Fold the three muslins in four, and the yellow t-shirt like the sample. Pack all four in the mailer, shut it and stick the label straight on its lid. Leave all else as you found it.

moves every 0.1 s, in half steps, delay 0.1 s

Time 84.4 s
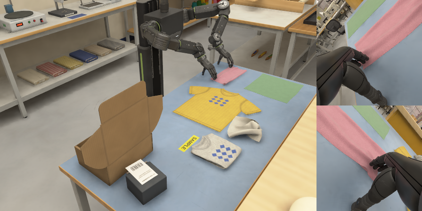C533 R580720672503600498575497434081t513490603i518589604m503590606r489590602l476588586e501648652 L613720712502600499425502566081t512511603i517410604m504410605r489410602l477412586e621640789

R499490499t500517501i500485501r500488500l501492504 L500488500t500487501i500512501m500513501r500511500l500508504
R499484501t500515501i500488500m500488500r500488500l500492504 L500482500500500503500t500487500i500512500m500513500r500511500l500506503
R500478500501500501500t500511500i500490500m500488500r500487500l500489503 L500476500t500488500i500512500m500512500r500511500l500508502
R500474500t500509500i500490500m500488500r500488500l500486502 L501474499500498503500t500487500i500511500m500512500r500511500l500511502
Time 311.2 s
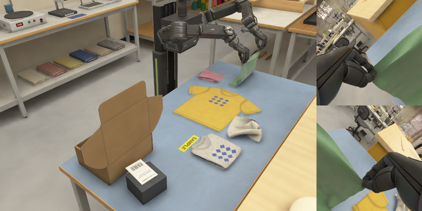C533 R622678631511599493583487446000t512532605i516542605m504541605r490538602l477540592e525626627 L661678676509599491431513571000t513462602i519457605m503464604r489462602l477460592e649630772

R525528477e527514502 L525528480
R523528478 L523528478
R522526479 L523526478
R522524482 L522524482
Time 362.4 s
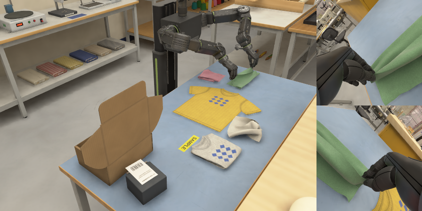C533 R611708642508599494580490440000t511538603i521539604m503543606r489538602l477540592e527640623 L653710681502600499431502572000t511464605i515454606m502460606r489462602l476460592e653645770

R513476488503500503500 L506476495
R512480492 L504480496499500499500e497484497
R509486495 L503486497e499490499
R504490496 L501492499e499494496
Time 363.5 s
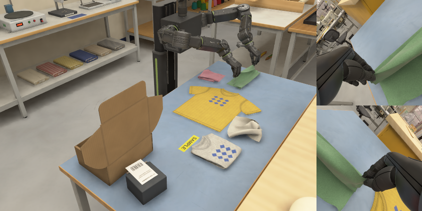C533 R614703639506600496580493440000t511538603i521539604m503543606r489538602l477540592e527637624 L654705680503600498431503572000t511464605i515454606m502460606r489462602l476460592e653642770

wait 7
R501492499 L500492500
R504484496 L503486497499500499500
R509474492 L507478496496500498500
R513468488499500499500 L510472493
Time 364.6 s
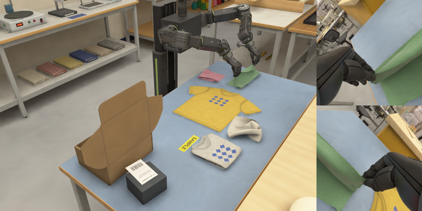C533 R615702638506600496580493440000t511538603i521539604m503543606r489538602l477540592e527637624 L655704679503600498431504572000t511464605i515454606m502460606r489462602l476460592e652642770

R518462484497500497500 L513468491496500496500
R520460481e507480507 L516466488496500496500
R523460478497500497500 L519466485495498494500
R526462475496500496500 L522468482493498496500
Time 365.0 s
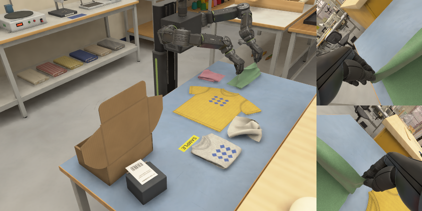C533 R617697636507600495580492440000t511538603i521539604m503543606r489538602l477540592e528634625 L657700678504600496431506572000t511464605i515454606m502460606r489462602l476460592e652640770

R529468473496500496500 L523472481495500494500
R531474471496500496500 L526478478495500494500
R534484469496500496500 L529486478493500493500
R535494470495500494500 L530494477492500494500
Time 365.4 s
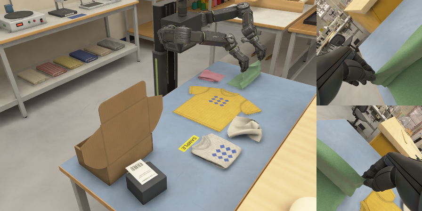C533 R623691631509599493580489440000t511538603i521539604m503543606r489538602l477540592e530632626 L661694674507599492431511572000t511464605i515454606m502460606r489462602l476460592e652639769

R535504470495500491500 L529502475492500494500
R533514471495500491500e524516505 L529510475493500493500e499510479
R531522471495500491500e525518504 L528518477493500493500e498512480
R529526473493500493500 L526522478493500493500
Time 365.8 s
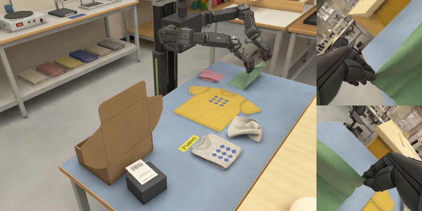C533 R630691624513599490579484441000t511538603i521539604m503543606r489538602l477540592e533634626 L668694669511599488431517571000t511464605i515454606m502460606r489462602l476460592e652641766

R529530475493500493500 L526524478493500493500
R529532475493500493500 L526524478493500493500
R529532475495500491500 L525526480493500493500
R528532474495500491500 L525526480493500493500
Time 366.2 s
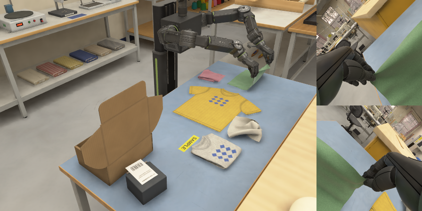C533 R636696619516598487578479442000t511538603i521539604m503543606r489538602l477540592e538638627 L673699664515598484432522570000t511464605i515454606m502460606r489462602l476460592e652644762

R528530474495500491500 L525526480493500493500
R528530474493500493500 L525524477492500494500
R528530474495500491500 L525522477493500496500
R529528473495500491500e529530511 L526522478495500494500
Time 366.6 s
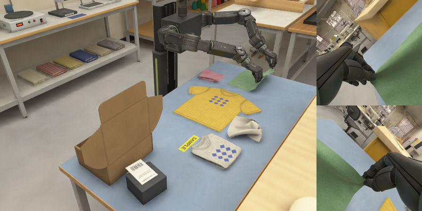C533 R642702614521596484577473442000t511538603i521539604m503543606r489538602l477540592e542644628 L678704660519596480433528569000t511464605i515454606m502460606r489462602l476460592e652649759

R531528474496500493500e532530514 L526520478495500494500
R531528474495500494500e535530517 L526522478493500493500
R529528475495500494500 L526520478493498493500
R528528474493500493500 L525522480493498493500
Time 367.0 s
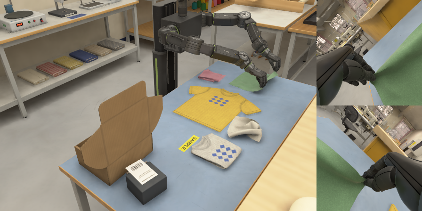C533 R648707609525595481576469443000t511538603i521539604m503543606r489538602l477540592e547649630 L683708656522595477434532568000t511464605i515454606m502460606r489462602l476460592e651653755

R528528474495502491500 L525522480493500493500
R528530477493502490500 L522526479493500493500
R518532484495500491500 L515528486492500494500
R509530492493500493500 L506530495493500496500e493528490
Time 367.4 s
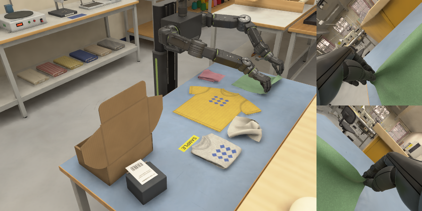C533 R653713604529593478574464444000t511538603i521539604m503543606r489538602l477540592e552656633 L688712651526593473435537567000t511464605i515454606m502460606r489462602l476460592e650658751

R499522501 L494524505496500496500e499520496
R493512507 L488512511
L488506511
hold
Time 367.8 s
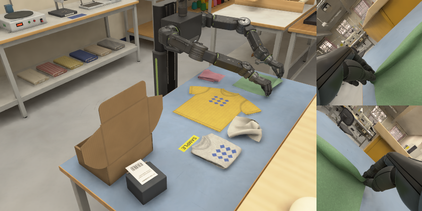C533 R655717603531592475573460445000t511538603i521539604m503543606r489538602l477540592e552660633 L689717651528591471436540566000t511464605i515454606m502460606r489462602l476460592e649662751

hold
hold
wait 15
Rt503509496i496496498m501499498r500505501l498504501 Lt503484494i502509497m502502498r500495501l499496501
Rt502492501i497510502m500511500r499515502l497515502 Lt502503499i502493500m501488500r498482502l498484502
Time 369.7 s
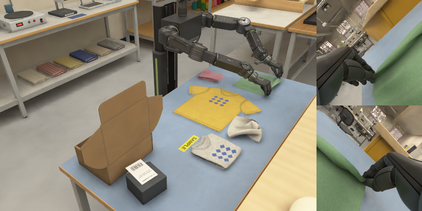C533 R654718603532592475573460445000t511538603i521539604m503543606r489538602l477540592e552660633 L688717652528591471436541566000t511464605i515454606m502460606r489462602l476460592e650662751

Rt501477501i498523501m500519500r499525501l499524500 Lt502516500i502483500m500478500r500474501l500475500
Rt502473502i499522501m500521500r500521500l501522499 Lt501524499i501482499m501478499r500479499l501479499
Ri499518499r501511499 Lt500521499i501486498m501485499r502488498l502489498
Rt500492500r501506499l502506499 Li501494499r501495499l501494499
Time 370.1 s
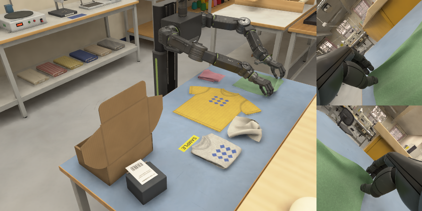C533 R654718603532592475573460445027t512520605i518558606m503560606r488560603l475562593e552660633 L688717652528591471436541566024t513477605i517440606m502440606r488439603l476438593e650662751

Rt500495500i500503499
Rt500495500 Lt500501500
Rt500495500l500501500 Lr500499500
hold
Rt500494500
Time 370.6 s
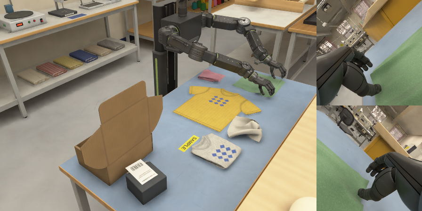C533 R654717603532592475573460445039t513514604i518566605m503566605r489566602l477568592e552660633 L688717652528591471436541566041t513488604i518434605m503434605r489433602l476432592e650662751

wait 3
Rt500495501
hold
hold
Rt500494500
hold
hold
R497492503501500501500 L497490500501500501500
R496482504503500503500 L496480501503500503500
R493468507507500504500e501470499 L494468503505500506500
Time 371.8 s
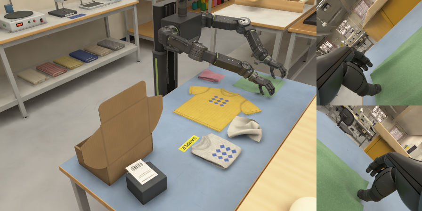C533 R654717604531592476573460445042t512511604i518566605m503566605r489566602l477568592e552660633 L688717652528591471436540566041t513488604i518434605m503434605r489433602l476432592e650661751

R487460509507500507500t500502500 L491460505510500507500
R480458516512500513500t500504500 L487460512515500513500
R471464525515502519500t500504500 L480464516519500518500
R464472531518502522500 L475472520521500519500
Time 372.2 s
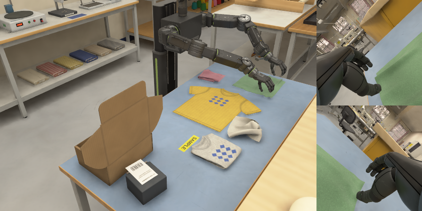C533 R652711605527594480575466443044t513510604i518566605m503566605r489566602l477568592e551653632 L687711653523594476434534568041t513488604i518434605m503434605r489433602l476432592e650655751

R459480535516502523500e492462497 L471480522521500519500
R458490537518502522500t500501500e489468497 L471490525519498518500
R459500538516502520500 L472498523518496519500
R462508536516502520500 L475506520516496518500e496488490
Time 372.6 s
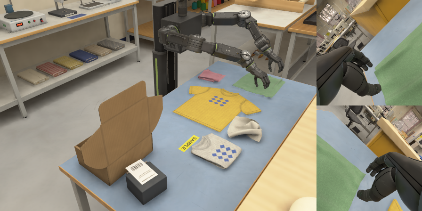C533 R645708611514598490578483439042t513512604i518566605m503566605r489566602l477568592e548646631 L682707657512598488431517570041t513488604i518434605m503434605r489433602l476432592e650649752

R465510530514502517500 L478510518515496516500
R471512525511502515500 L481512515512498513500
R478510521508502512500 L485510511510498510500
R485506514 L491506508
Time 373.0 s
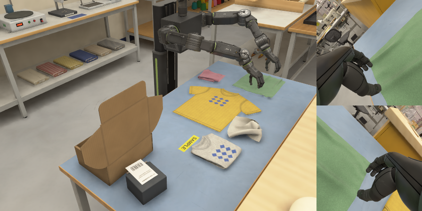C533 R640709616504600497578495437042t513512604i518566605m503566605r489566602l477568592e546644630 L678709660503600496428505570041t513488604i518434605m503434605r489433602l476432592e649647751

hold
L497498503
hold
hold
hold
